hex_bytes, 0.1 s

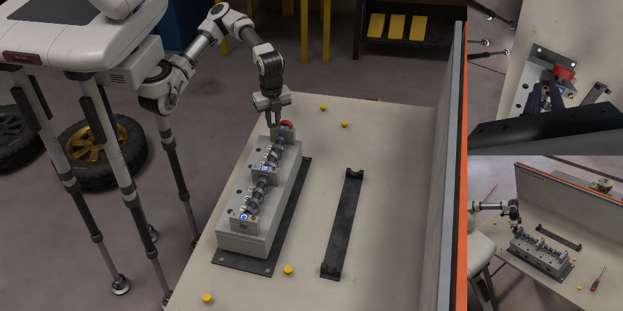R 22 985 1205, -1 100 0, 96 0 27, 17. Base. Camera 1997, -7 68 73, 99 11 0

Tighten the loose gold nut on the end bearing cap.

8008008008007FF59AD88800800800
